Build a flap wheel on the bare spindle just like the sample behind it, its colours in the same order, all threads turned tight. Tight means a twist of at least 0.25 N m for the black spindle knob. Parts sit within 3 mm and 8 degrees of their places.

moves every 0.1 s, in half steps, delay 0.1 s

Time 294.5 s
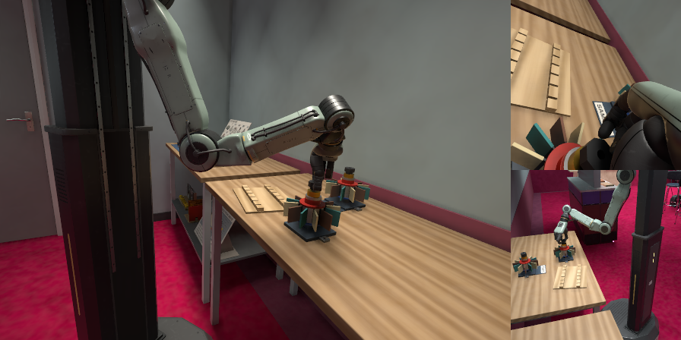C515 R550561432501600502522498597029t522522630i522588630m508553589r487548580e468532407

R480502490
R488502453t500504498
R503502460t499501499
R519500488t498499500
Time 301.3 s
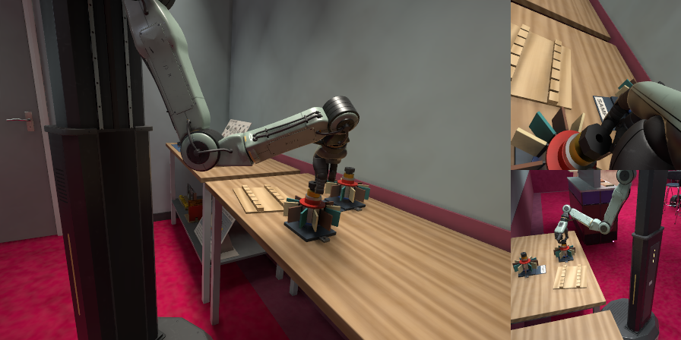C515 R554562426500600501522499597028t522524628i522590631m508553589r487548580e472531405

R513500548i500495499
R499500537i500500499
R482500510i500502500
R472500504
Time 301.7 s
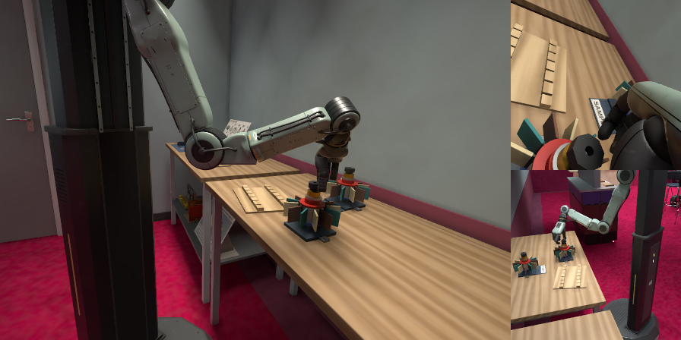C515 R555562431501600501523499597027t519523629i522586630m508553589r487548580e471531406

R467500508t504502500i500502501
R470500519
R475502522t505503499
R481502489t502504498
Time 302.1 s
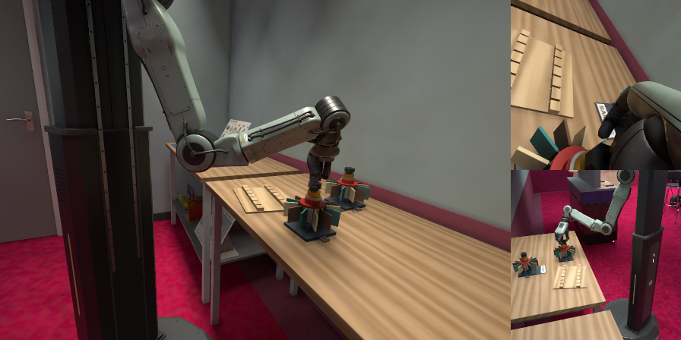C515 R548561433501600502522498597029t524523630i522588631m508553589r487548580e466533407

R488502453t500504498
R503502460t499501499
R519500488t498499500
R527500498
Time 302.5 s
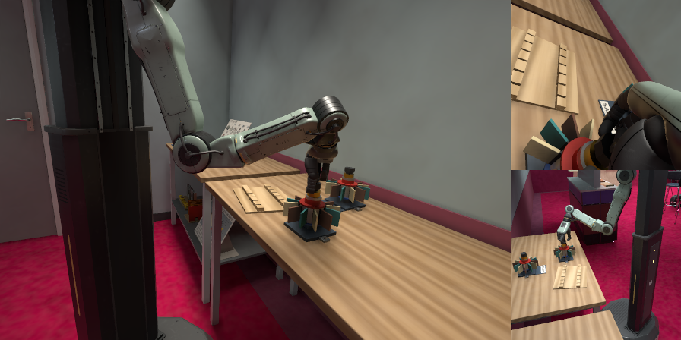C515 R548562427501600502522498598027t523526628i523591631m508553589r487548580e466533406

R530500492500502500500i499496499
R530500485
R524502484i500495498
R519500516i500495498
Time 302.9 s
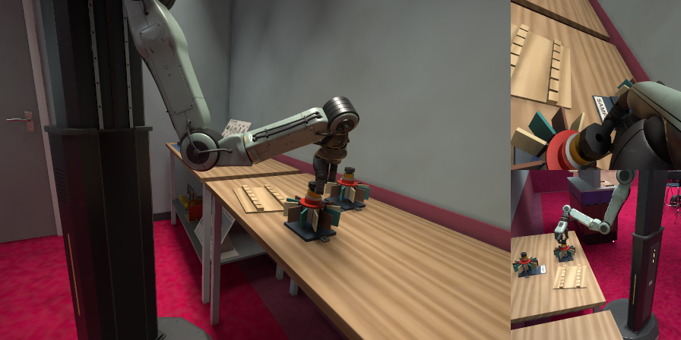C515 R554562426500600502523498597028t522525628i522590631m508553589r487548580e471531404

R514498550i500495498
R499498541i500499500
R482500510i500501501
R470502503
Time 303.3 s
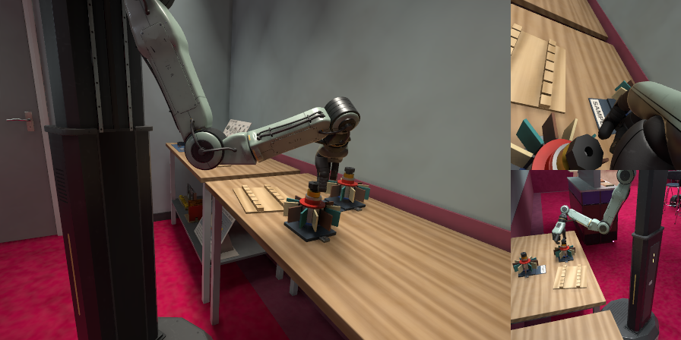C515 R555562431501600502523498597027t519524629i522586630m508553589r487548580e471531406

R465502507t504501500i500502501
R469500521t505502500
R475502522
R481504489t502503499
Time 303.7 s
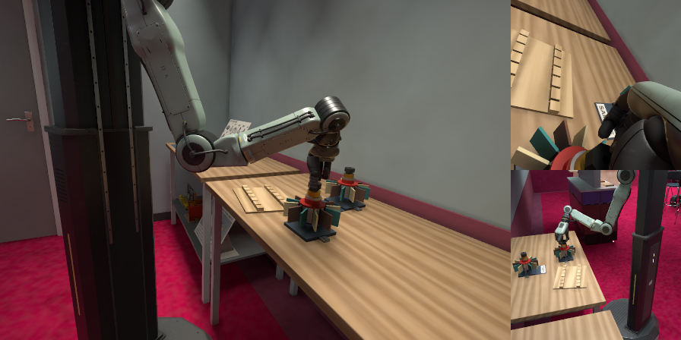C515 R548561433501600502523498597029t524523630i522588631m508553589r487548580e466533407

R488504453t500503499
R503502460t499501499
R517498487t498500500
R527498498t498499500i499497499
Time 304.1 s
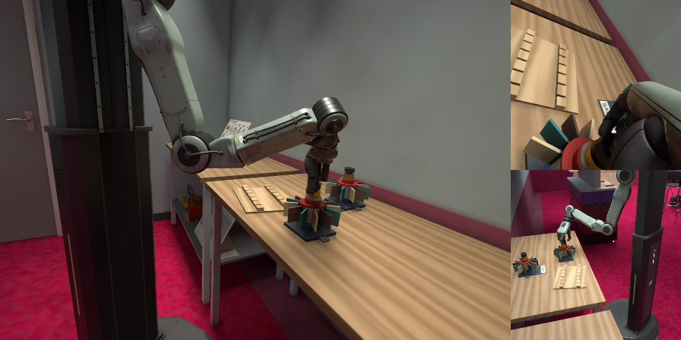C515 R549562427501600502523498597028t523525629i523592631m508553589r487548580e466533405

R532500493
R530500485i500495499
R524500484i500495499
R519498516i500494499
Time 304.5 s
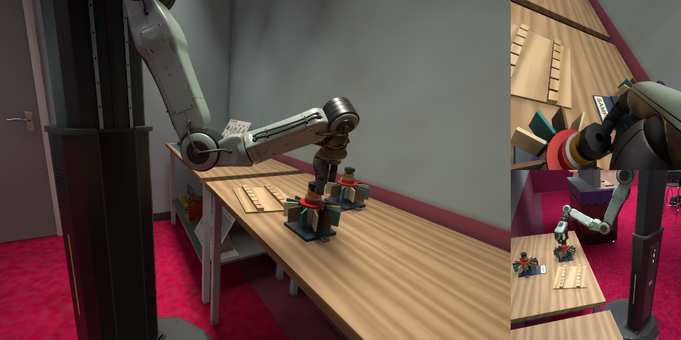C515 R555562426500600502523498597028t522525629i522590631m508553589r487548580e471531404

R512500549
R497500540i500499500
R482500510i500502500
R472500504
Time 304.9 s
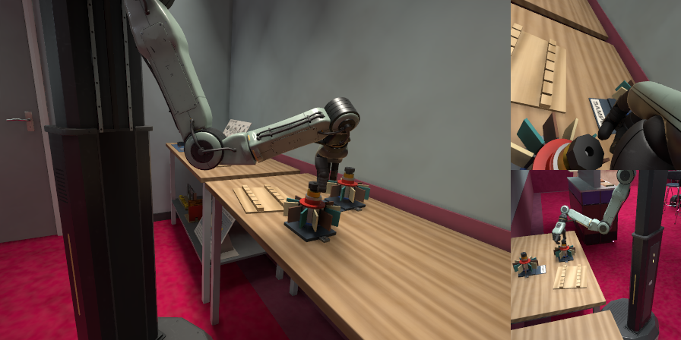C515 R555562431501600502523498597027t519523629i522586630m508553589r487548580e471531406

R467502508t504502499i500502500
R468500518t505502499
R473502521t505503499
R480502490
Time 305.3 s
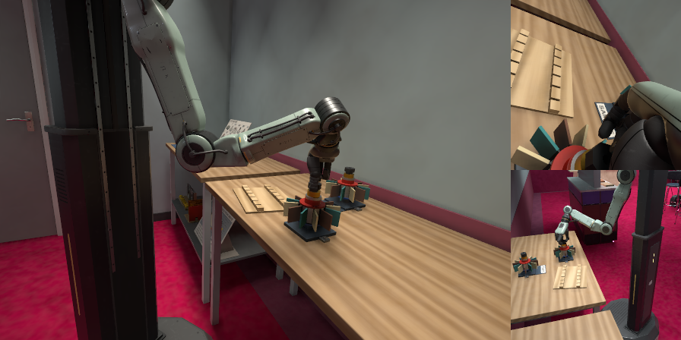C515 R548562433501600502523498597028t524523629i522588630m508553589r487548580e466533407

R488502453t501504498
R503500460t499501499
R517500487t498499500
R527500498
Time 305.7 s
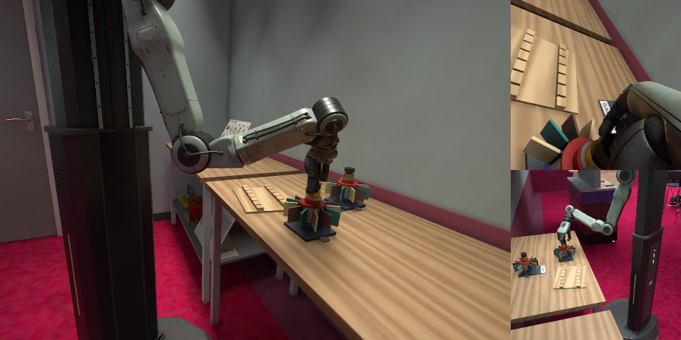C515 R548562427501600502523498597027t523526628i523591631m508553589r487548580e466533406

R532500493t499499501i500496500
R530500485i499495500
R524500484i499495499
R519500516i500495499
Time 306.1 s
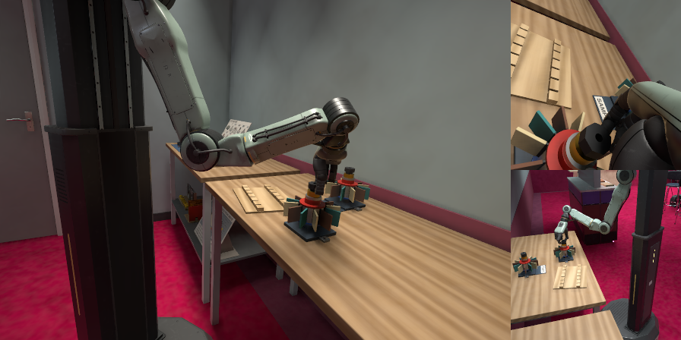C515 R555562426500600502523498597027t522525629i522590631m508553589r487548580e471531404

R512500549i500495499
R497500540i500499500
R482500510i500502500
R472500504
